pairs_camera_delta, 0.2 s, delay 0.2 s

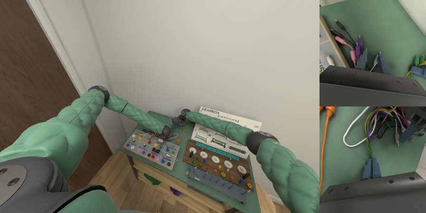R 124 207 1023, -50 69 52, -87 -40 -30, 3. L -11 227 988, -26 21 94, 92 -26 30, 30. Camera 827, 0 -78 -63

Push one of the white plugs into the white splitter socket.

R: position x=+0 y=+0 z=+0 grip=-3 | L: position x=-6 y=+1 z=-15 rotation rx=-0.2 ry=-0.1 rz=-0.1 grip=-14
